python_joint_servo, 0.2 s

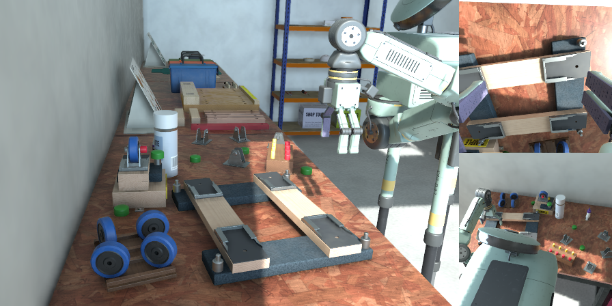R joints -100 112 62 98 -118 -112 -9, 530 308 223, 0 0 -100, 0 100 0, 120. Torso joints 616. Base. Camera 943 1221 513, -17 -94 -31, -99 17 3
arm.servo_j([-1.741, 1.957, 1.081, 1.704, -2.056, -1.963, -0.159])
arm.gripper.move(0.120)
torso.move(0.616)
base.move(0.000, 0.000, 0.000)

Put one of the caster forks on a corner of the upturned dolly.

arm.servo_j([-1.744, 1.957, 1.078, 1.707, -2.057, -1.963, -0.160])
base.move(0.032, 0.014, -0.018)
